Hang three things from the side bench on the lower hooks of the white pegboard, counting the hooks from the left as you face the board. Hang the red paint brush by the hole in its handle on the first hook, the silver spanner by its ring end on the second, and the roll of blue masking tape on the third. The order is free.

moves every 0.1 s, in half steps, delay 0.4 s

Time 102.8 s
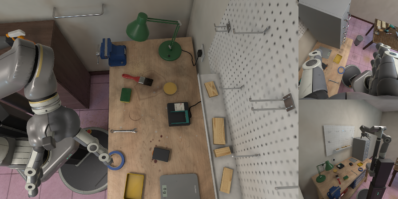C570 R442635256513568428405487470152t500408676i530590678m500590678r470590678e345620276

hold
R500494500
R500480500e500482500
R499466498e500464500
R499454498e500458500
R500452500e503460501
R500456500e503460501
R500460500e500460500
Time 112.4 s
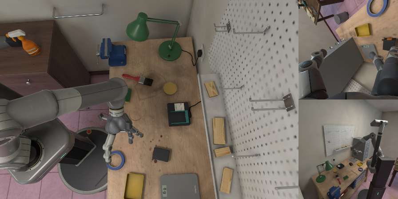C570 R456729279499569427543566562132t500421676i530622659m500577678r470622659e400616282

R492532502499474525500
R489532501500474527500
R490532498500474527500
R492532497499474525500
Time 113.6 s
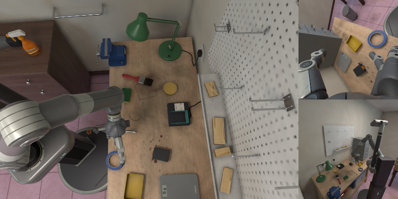C570 R450751279502568426459568561132t500421676i530622659m500577678r470622659e413624284

R489528496500474527500
R487528496499474525500
R487528496499474525500
R488526495499474525500
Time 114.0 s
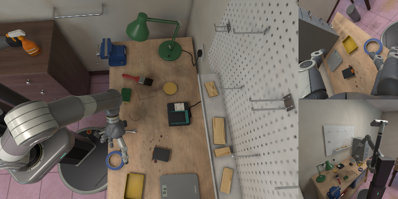C570 R448757278504568426435557549132t500421676i530622659m500577678r470622659e417628284

R487524493500474527500
R487524493500474527500
R487524493499474525500
R486526494497474526500
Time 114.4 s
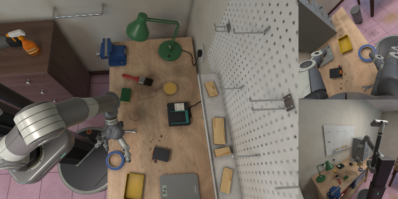C570 R445764277505568427416542533132t500421676i530622659m500577678r470622659e420631285

R487526496497474526500
R488528495498476523500
R485532492500478522500
R483536493499478521500
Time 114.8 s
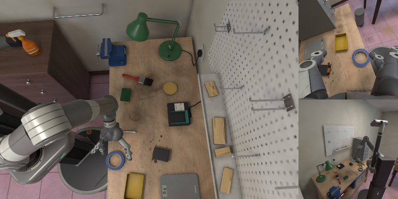C570 R443769276506568427405526517132t500421676i530622659m500577678r470622659e422633285

R483542493498482519500
R481548494498486514500
R482550496
R482548496501498502500
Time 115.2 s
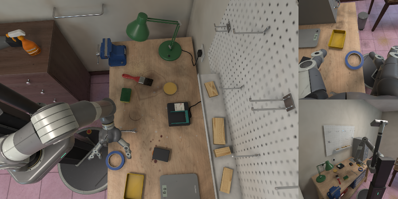C570 R439776274507568427400505496132t500421676i530622659m500577678r470622659e427639287

R487536496
R492524497
R495514498
Re505506493
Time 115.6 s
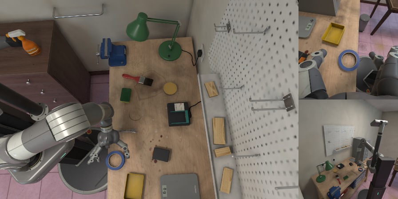C570 R436787273507568427401497487132t500421676i530622659m500577678r470622659e433648291

R500500500
hold
R500500500
hold
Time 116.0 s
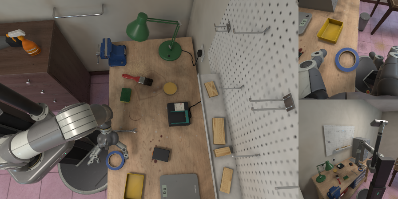C570 R434792273507568427401497487132t500421676i530622659m500577678r470622659e435652291

hold
hold
hold
R497500499
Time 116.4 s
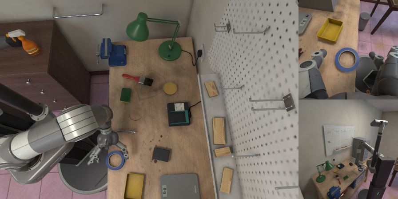C570 R434792273507568427401497487132t500421676i530622659m500577678r470622659e435652290

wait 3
R498514501m500501500
R497532499
R497546499
R497554499
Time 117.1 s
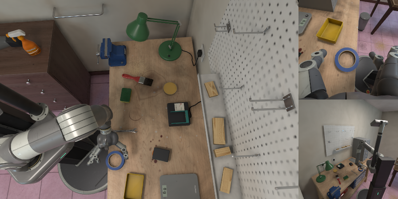C570 R434792273507568427401497487132t500421676i530622659m500577678r470622659e435652290

R497554499
R497546499
R497538499
R500530500
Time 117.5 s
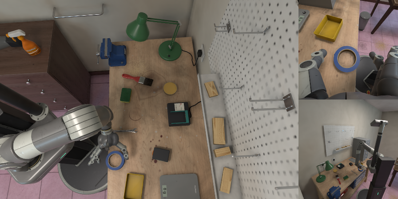C570 R433800272507568427401496487133t500421676i530622659m500578678r470622659e440661293

R500522500
R500516500
R500510500
R500506500
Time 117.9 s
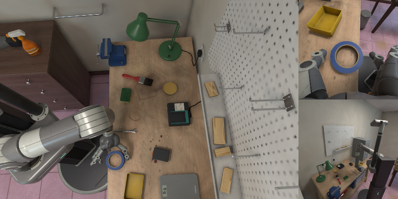C570 R433810272507568427401496487133t500421676i530622659m500578678r470622659e442669296

hold
R499502498
Re503502492
hold
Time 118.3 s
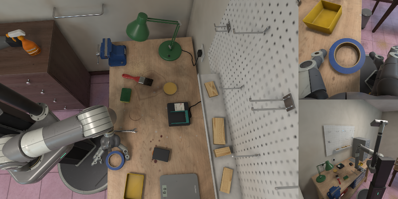C570 R433813272507568427401497487133t500421676i530622659m500578678r470622659e443672296

hold
hold
Rt500504500i500502498m500496500r500502498
Rt500505500
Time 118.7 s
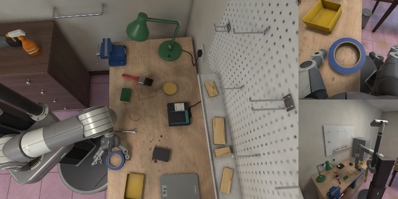C570 R433813272507568427401497487133t500421676i530622659m500578678r470622659e443672296

Rm500495500
Rm500495500
Rt500502500m500495500
Rm500495500
Rt500502500m500495500
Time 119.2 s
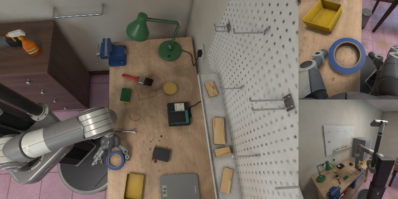C570 R433813272507568427401497487124t500426676i530621660m500573678r470621660e443672295

Rt500503500m500495500
Rt500503500m500495500
Rt500504500m500495500
Rm500495500
Rt500504500m500495500
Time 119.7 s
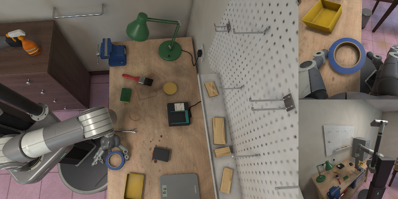C570 R433813272507568427401497487116t500427676i530621660m500567678r470621660e443672295

Rt500504500m500495500
Rt500504500m500499500
Rt500504500i500502498m500492500r500502498
Rt500510501i500499501m500482500r500499501
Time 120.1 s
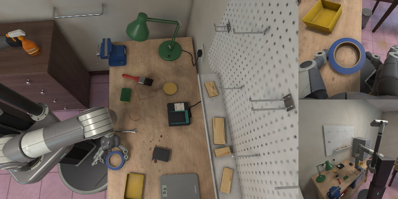C570 R433813272507568427401497487106t500431676i530621660m500561678r470621660e443672295

Rt500515501i500495504m500474499r500495504
Ri500492506r500492506
Rt500519500i500491506m500474498r500491507
Ri500492506m500475498r500492506
Ri500492505r500492505
R498498501t500518500i500492505r500496502
R498492501i500496503r500499501
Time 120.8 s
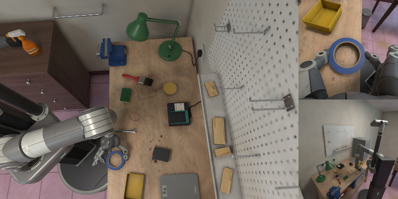C570 R433813272507568427401497487102t500432676i530616664m500558678r470616664e443672295

R500482500i500495503r500496502
R503468501i500497502r500494503
R507452501i500502499r500496502
R512438501r500496502
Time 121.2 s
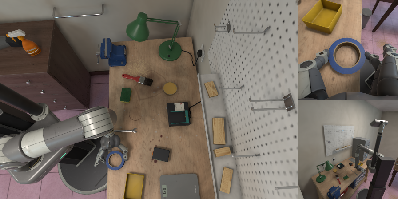C570 R433813272507568427401497487102t500433676i530605672m500558678r470607671e443672296

R516428501499502498500r500495502
R526420498500506496500e469426469
R535414494501512493500
R545412487502518490500m500474498r500496501
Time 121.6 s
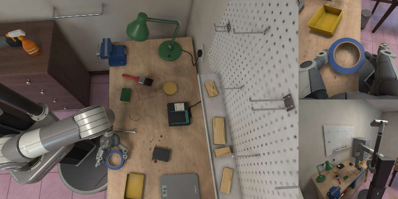C570 R434805273507568427401496487102t500433676i530601675m500558678r470602673e440662293

R553410485502520486500
R557410480503524483500
R556412479506528481500
R555414480509528482500
